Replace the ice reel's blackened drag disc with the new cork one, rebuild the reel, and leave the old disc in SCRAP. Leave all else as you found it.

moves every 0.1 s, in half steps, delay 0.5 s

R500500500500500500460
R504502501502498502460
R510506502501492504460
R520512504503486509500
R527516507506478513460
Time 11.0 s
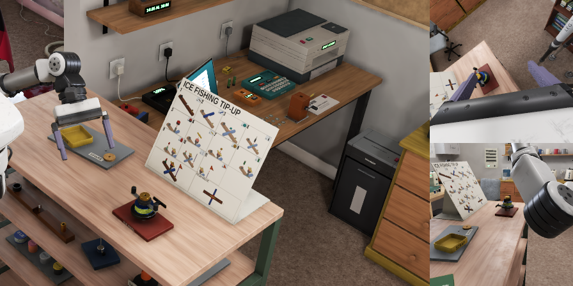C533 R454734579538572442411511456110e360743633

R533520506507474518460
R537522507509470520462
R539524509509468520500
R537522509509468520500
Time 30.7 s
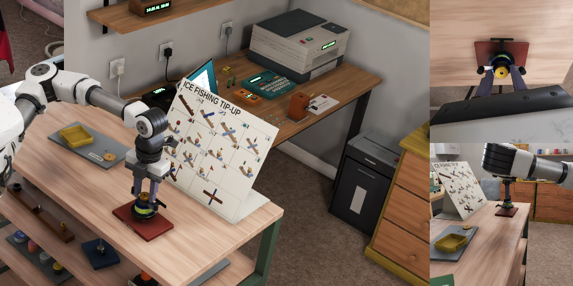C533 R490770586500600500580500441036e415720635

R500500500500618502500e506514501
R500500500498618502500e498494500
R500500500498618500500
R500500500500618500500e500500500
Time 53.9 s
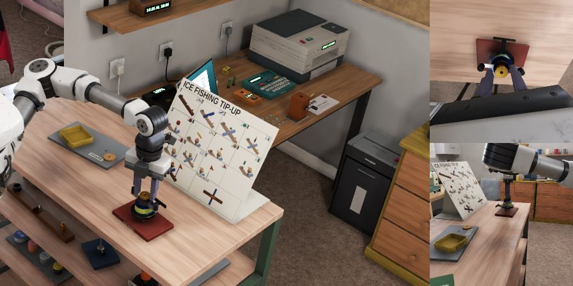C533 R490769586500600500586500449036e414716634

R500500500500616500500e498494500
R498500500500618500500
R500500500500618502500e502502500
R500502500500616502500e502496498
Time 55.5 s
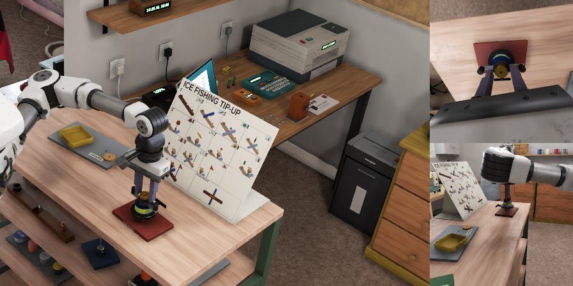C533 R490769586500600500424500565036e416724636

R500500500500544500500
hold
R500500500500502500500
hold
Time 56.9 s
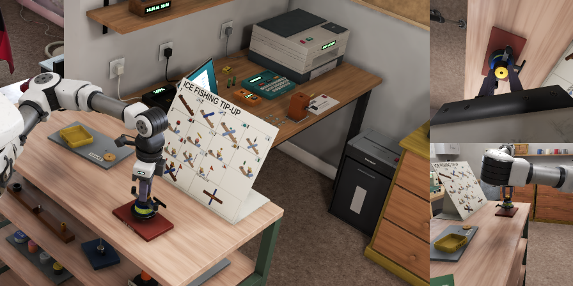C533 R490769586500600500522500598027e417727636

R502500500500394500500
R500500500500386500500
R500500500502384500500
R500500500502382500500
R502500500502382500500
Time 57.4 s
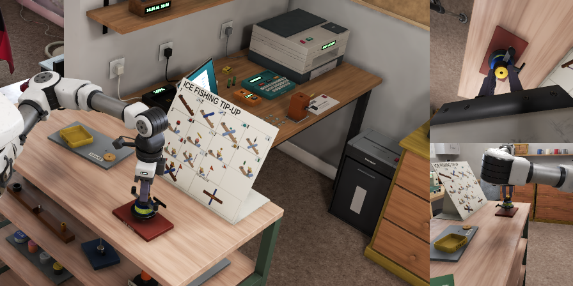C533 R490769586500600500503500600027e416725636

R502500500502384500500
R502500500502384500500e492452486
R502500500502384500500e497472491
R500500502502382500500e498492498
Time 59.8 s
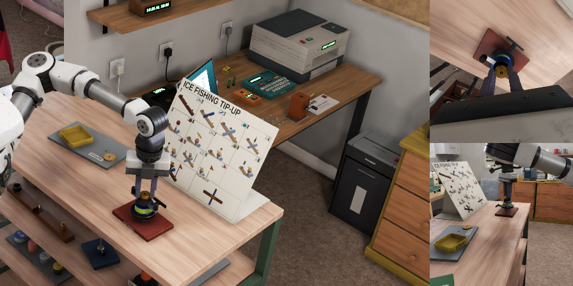C533 R490769586500600500600500507027e413711633

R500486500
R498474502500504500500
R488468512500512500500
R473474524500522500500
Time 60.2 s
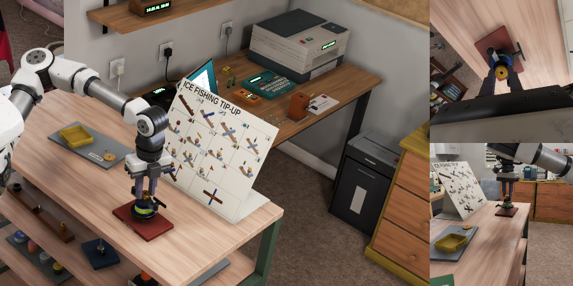C533 R490768586500600500586500551027e413707632

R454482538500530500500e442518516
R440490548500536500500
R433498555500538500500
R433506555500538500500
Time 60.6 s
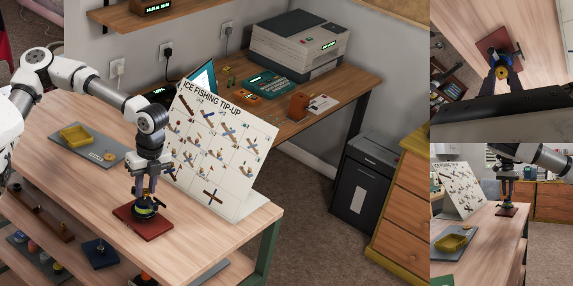C533 R490766586500600500586500550027e412706631

R440520548500538502500
R450532540500538502500
R462546530500538500500
R471556523500538500500
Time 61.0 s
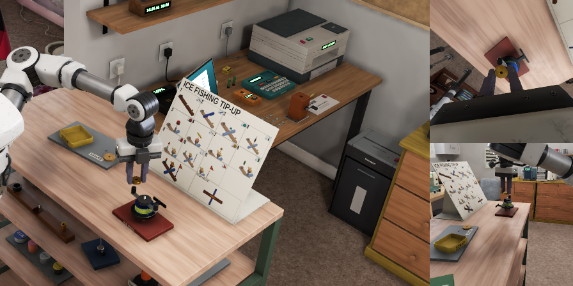C533 R482762593500600500595500532027e401709634

R479566516500538500500e476556508
R486572512500536500500
R493568505500530500500
R498556502500524500500
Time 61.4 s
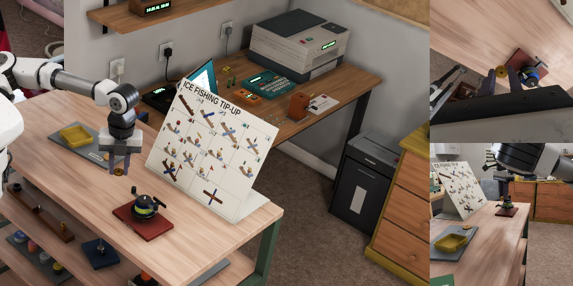C533 R470764603500600500600500509026e386716636

R498540500500514500500
R498528500500506500500
R500518500
R500514500
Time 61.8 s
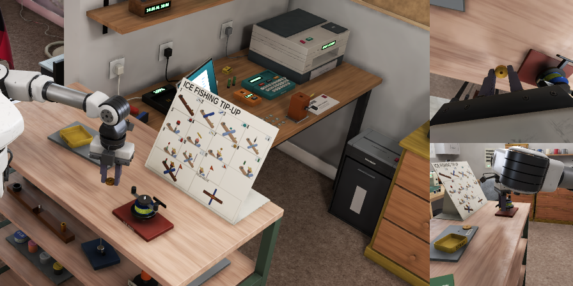C533 R465779607500600500598500479026e380727638

R500508500
hold
hold
R500502500500500500518
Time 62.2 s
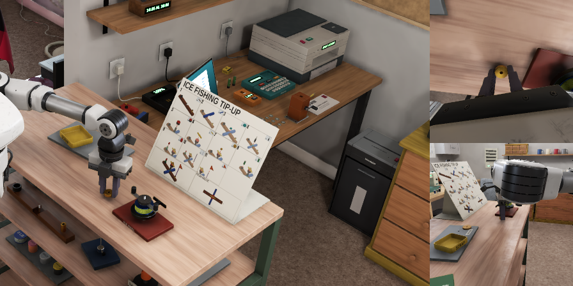C533 R464788608500600500595500468026e379732638

hold
hold
hold
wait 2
R502492500
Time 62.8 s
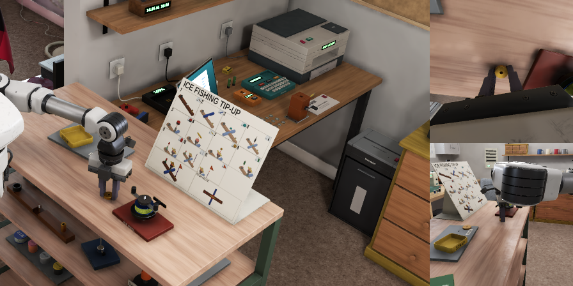C533 R464790608500600500595500468026e379733638

R502478502502502498500
R502456502505508497500
R504438501509514494500
R509426497514520488500
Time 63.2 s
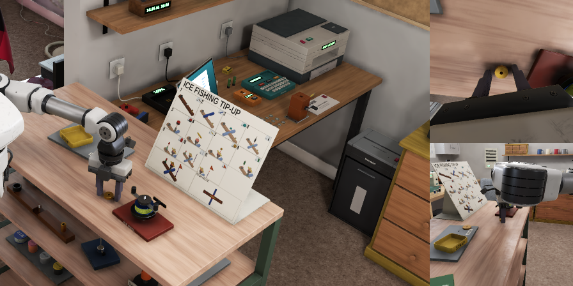C533 R464790608500600500595500468044e379733638

R516422493519526487500
R523426486519528485500e511468496
R532434479519528485500
R542450469519528485500
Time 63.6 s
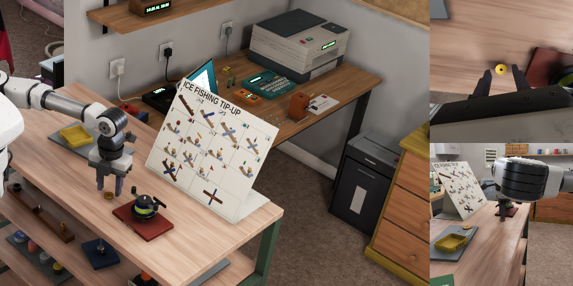C533 R464784608502600502593499464044e379730638

R555464457521528487500
R566480449519528485500
R574492442519528485500
R569502443519526487500
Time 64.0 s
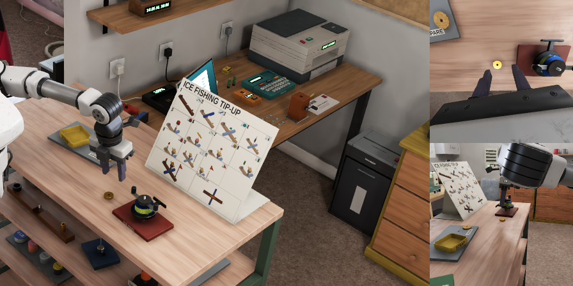C533 R468768606513598514585496448044e379722637

R558508450517524487500
R541514465512520488500
R524520480507514493500
R510518492505508497500
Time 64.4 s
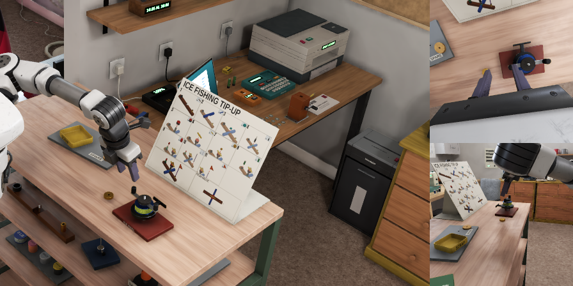C533 R480762597526594523573497431044e390716636

hold
hold
hold
hold
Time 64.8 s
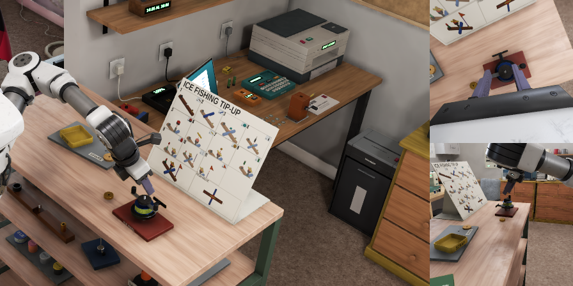C533 R491764588538588528561500421044e404712635

R500514502
R500526502
R500532500
R500526498
R500516498
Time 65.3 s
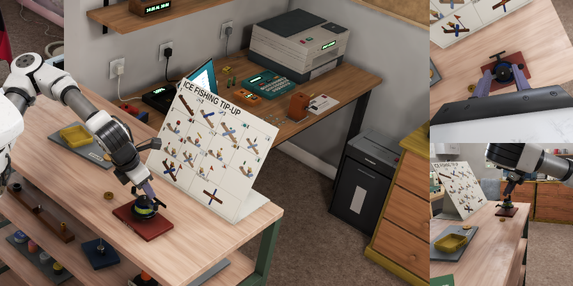C533 R491765587539587529559500419044e405713635

R500506500
hold
hold
R500500500500500500485
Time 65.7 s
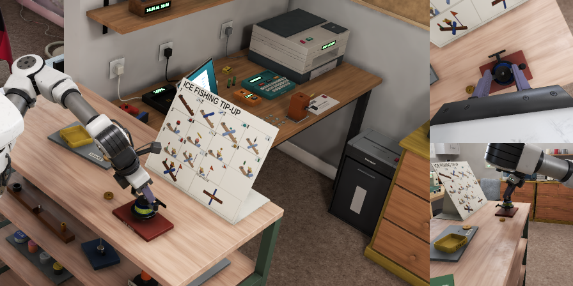C533 R491769587539587529559500419044e406715635

hold
hold
hold
hold
hold
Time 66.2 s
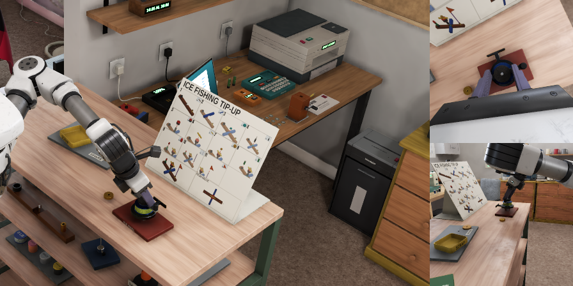C533 R491772587539587529559500419044e406716636

R500494500500500500493
R500482500
R500470502500498500504
R497464506
R486468520
R472474544e437512509
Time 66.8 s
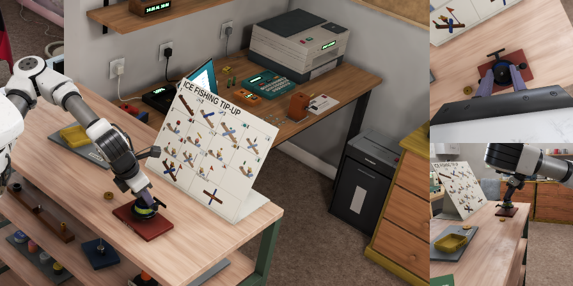C533 R491772587539587529559500419035e406716636

R455484567500498500500
R445494581500496500500
R440500587500496500500
R437504588
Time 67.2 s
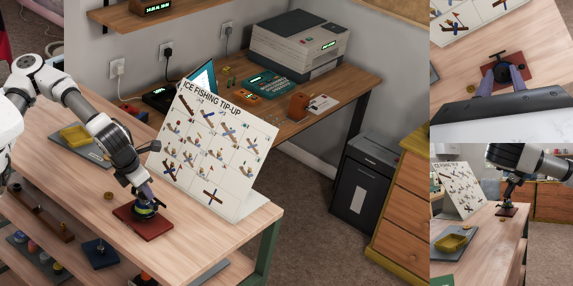C533 R491766588539587529559500420035e405713635

R437506590500496500500
R437510590
R439510591502496498500
R439512589
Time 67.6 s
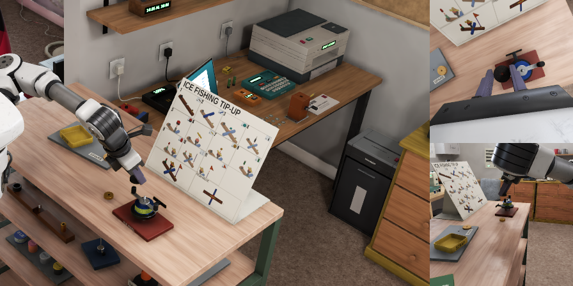C533 R483763600539587529560500420035e388717637

R439512589500496500500
R439512589
R439512591500496500500
R437514590
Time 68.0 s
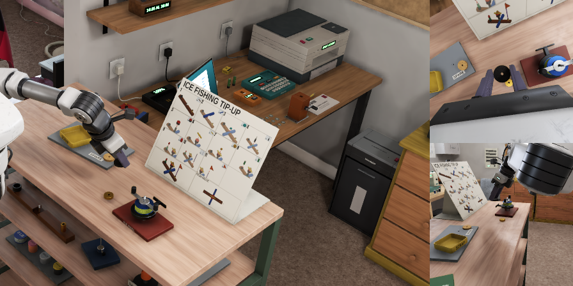C533 R470764618538587530562500422035e364725633

R437514588
R439514589502496500500
R439518589
R439520589500496500500
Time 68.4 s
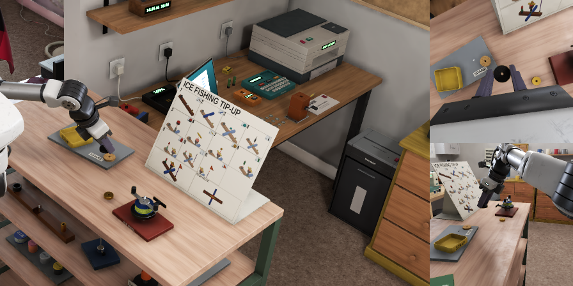C533 R457766637538587531564500423035e347733626

R442524583
R450528574500496500500
R461530556
R476528532502498500500e495526493
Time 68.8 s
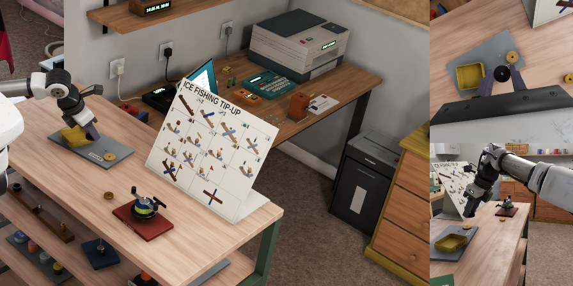C533 R444769655538587532565500424035e336739618

R489522514
hold
R500502502
hold
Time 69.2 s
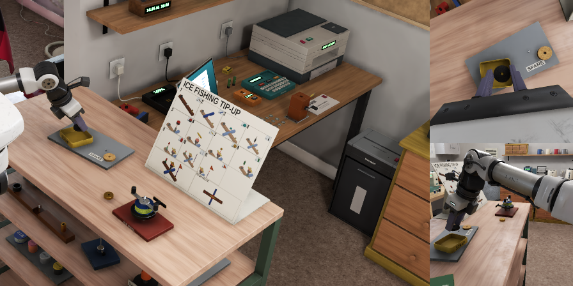C533 R432774672537587533567499426035e332744614

hold
R506510491
R509520483
R508528487
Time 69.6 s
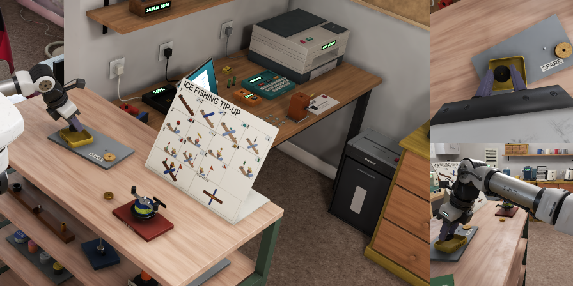C533 R429778677537587534568500426035e331747613

R503528496
R500526498
R500522500
R500514500
hold
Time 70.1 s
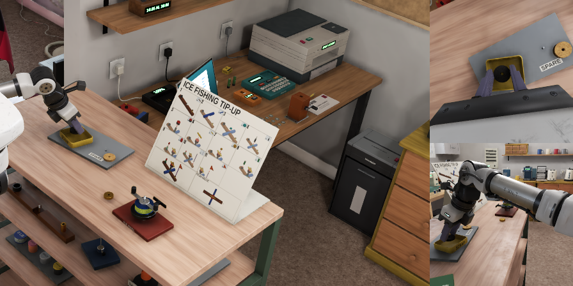C533 R430780675537587534568500426035e331748613

hold
R500504500500500500510
R500504500498500500507
hold
